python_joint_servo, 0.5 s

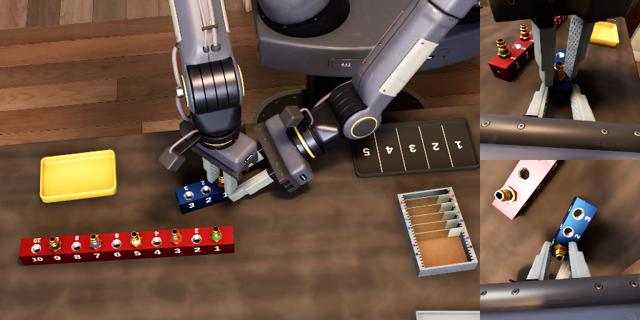R joints 20 25 9 104 -30 51 52, 440 -320 45, 0 0 -100, -70 -72 0, 25. L joints -37 70 3 93 137 31 6, 432 -305 19, 24 -88 -41, -96 -26 0, 30. Torso joints 462. Camera 1127 -317 1074, -57 2 -82, 9 100 -3
right.servo_j([0.343, 0.439, 0.157, 1.810, -0.531, 0.892, 0.907])
right.gripper.move(0.025)
left.servo_j([-0.647, 1.224, 0.060, 1.615, 2.389, 0.540, 0.100])
left.gripper.move(0.030)
torso.move(0.462)

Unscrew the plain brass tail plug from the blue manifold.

right.servo_j([0.157, 0.438, -0.077, 1.807, -0.415, 0.859, 1.847])
right.gripper.move(0.000)
left.servo_j([-0.648, 1.224, 0.059, 1.615, 2.390, 0.540, 0.099])
left.gripper.move(0.000)
